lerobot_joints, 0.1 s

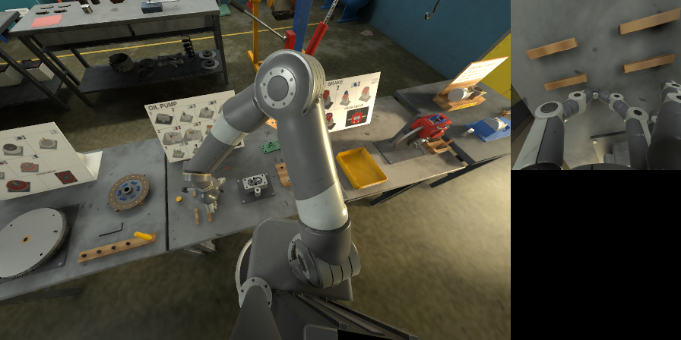R joints -26 40 43 123 -59 42 86, 251 394 24, -1 0 -100, 99 12 -1, 8, tips 0 -17 176, 30 114 166, 0 14 178, -30 113 166. Torso joints 759. Base. Head 8 60. Camera 6 166 791, 50 7 -87, 14 -99 0
{"j1.pos": -26.3, "j2.pos": 39.7, "j3.pos": 43.4, "j4.pos": 123.3, "j5.pos": -58.6, "j6.pos": 41.7, "j7.pos": 86.4, "grip.pos": 5, "thumb_x.pos": 0.0, "thumb_y.pos": -17.3, "thumb_z.pos": 176.0, "index_x.pos": 30.3, "index_y.pos": 113.7, "index_z.pos": 165.7, "middle_x.pos": 0.0, "middle_y.pos": 13.6, "middle_z.pos": 178.4, "ring_x.pos": -30.3, "ring_y.pos": 113.3, "ring_z.pos": 166.0, "t1.pos": 758.6, "forward.pos": 0.0, "left.pos": 0.0, "turn_left.pos": 0.0, "pan.pos": 8.0, "tilt.pos": 60.0}

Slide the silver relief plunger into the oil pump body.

{"j1.pos": -26.3, "j2.pos": 39.5, "j3.pos": 43.5, "j4.pos": 123.3, "j5.pos": -58.6, "j6.pos": 41.8, "j7.pos": 86.3, "grip.pos": 0, "thumb_x.pos": 0.0, "thumb_y.pos": -12.7, "thumb_z.pos": 174.9, "index_x.pos": 30.3, "index_y.pos": 109.1, "index_z.pos": 168.7, "middle_x.pos": 0.0, "middle_y.pos": 7.1, "middle_z.pos": 176.3, "ring_x.pos": -30.3, "ring_y.pos": 108.4, "ring_z.pos": 169.2, "t1.pos": 758.5, "forward.pos": 0.1, "left.pos": 0.0, "turn_left.pos": 0.0, "pan.pos": 8.0, "tilt.pos": 59.9}
